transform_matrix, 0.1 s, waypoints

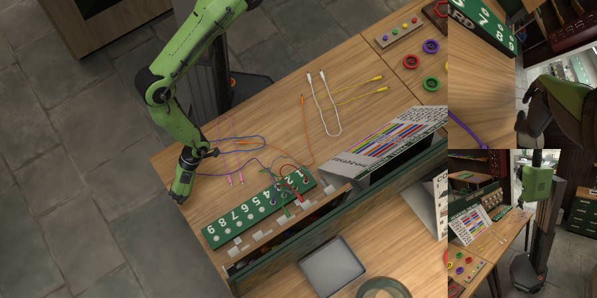R -99 -563 856, -45 -2 -89, 9 -100 -2, 9, tips 17 30 107, 18 64 107, 6 44 74, -10 40 65. Base. Camera 236 -1007 2512, -12 35 -93, 98 18 -6
matrix: 0.887 0.094 -0.451 -0.099 0.094 -0.995 -0.021 -0.563 -0.451 -0.024 -0.892 0.856; gripper: 0.009; thumb: 0.017 0.030 0.107; index: 0.018 0.064 0.107; middle: 0.006 0.044 0.074; ring: -0.010 0.040 0.065
base: 0.000 0.000 0.000

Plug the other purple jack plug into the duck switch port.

matrix: 0.851 -0.029 -0.525 -0.107 -0.030 -1.000 0.007 -0.512 -0.525 0.009 -0.851 0.854; gripper: 0.008; index: 0.018 0.063 0.107; middle: 0.006 0.044 0.073; ring: -0.010 0.040 0.066
